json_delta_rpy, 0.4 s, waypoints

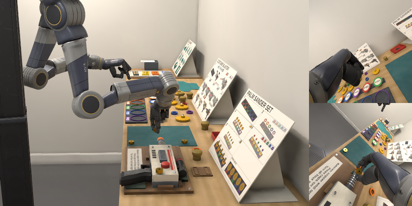R 425 -127 95, 1 0 -100, 9 100 0, 18, tips 15 29 125, 24 63 126, 6 62 125, -10 41 59, -21 41 53. L 411 274 219, 62 -16 -76, -74 20 -65, 0, tips 21 -44 80, 17 -48 125, 6 -44 74, -10 -40 66, -22 -39 59. Base. Camera -35 -1525 614, 30 92 -27, 95 -30 1

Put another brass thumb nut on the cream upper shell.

{"right": {"position": {"x": 18.3, "y": -84.6, "z": 0.4}, "rotation": {"roll": 0.2, "pitch": 0.3, "yaw": 20.6}, "grip": 0.04, "thumb": {"thumb_x": 1.2, "thumb_y": 7.1, "thumb_z": -1.6}, "index": {"index_x": -0.7, "index_y": -3.5, "index_z": -1.0}, "middle": {"middle_x": 0.3, "middle_y": -1.4, "middle_z": -0.8}, "ring": {"ring_x": 0.0, "ring_y": 0.4, "ring_z": 2.5}, "little": {"little_x": 0.0, "little_y": -0.5, "little_z": 2.0}}, "left": {"position": {"x": -0.7, "y": 0.0, "z": 0.3}, "thumb": {"thumb_x": -0.4, "thumb_y": -0.1, "thumb_z": 0.6}, "index": {"index_x": -0.4, "index_y": -0.2, "index_z": -0.4}, "middle": {"middle_x": -0.3, "middle_y": 0.0, "middle_z": 1.2}, "ring": {"ring_x": 0.0, "ring_y": 0.0, "ring_z": -0.1}, "little": {"little_x": 0.0, "little_y": -0.1, "little_z": 0.3}}, "base": {"forward": 0.0, "left": -0.1, "turn_left": 0.0}}
